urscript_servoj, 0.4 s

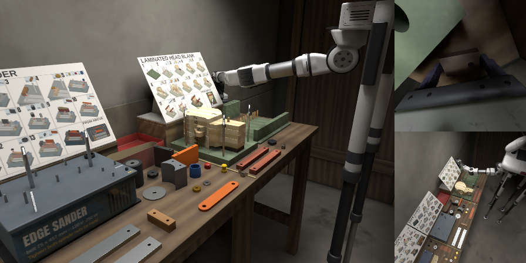R joints -18 77 89 54 102 77 169, 913 -122 813, 9 -5 -99, 43 90 -1, 91. Torso joints 686. Base. Camera -46 1101 1248, 64 -70 -33, -74 -67 -2
servoj([-0.3093, 1.3413, 1.5488, 0.9346, 1.7826, 1.3507, 2.9511])
rq_move(43)
set_torso([0.686])
set_base([0.000, 0.000, 0.0000])

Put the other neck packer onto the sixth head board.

servoj([-0.3109, 1.3421, 1.5490, 0.9355, 1.7823, 1.3511, 2.9518])
rq_move(136)
